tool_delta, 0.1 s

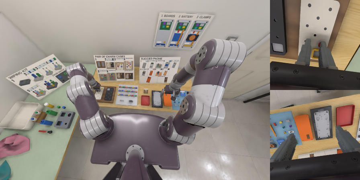R 265 658 313, 0 100 0, -100 0 6, 94. L -396 852 466, 0 100 0, -100 0 9, 22. Base. Camera 1709, 0 88 48, 100 0 0

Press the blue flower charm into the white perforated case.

R500500500500500500500 L493461494500500501500 B500500500
